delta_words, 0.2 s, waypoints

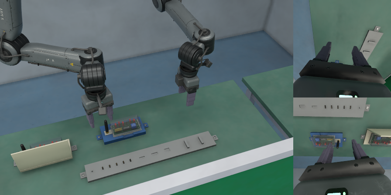R -172 821 723, 0 100 0, -87 0 -50, 60. L 148 852 869, 1 100 0, 32 0 -95, 67. Base. Camera 969, -1 70 71, 100 1 0

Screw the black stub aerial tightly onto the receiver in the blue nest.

R left 22 up 7 away 29 ccw 13 L left 1 down 1 away 1 tipaway 0 B500500500
